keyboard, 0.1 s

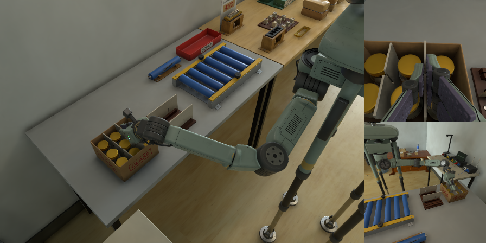R -250 776 667, -59 60 53, 66 -1 75, 2. Base. Camera 880, -3 74 67, 100 4 0

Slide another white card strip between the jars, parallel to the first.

> a1 f3 x2
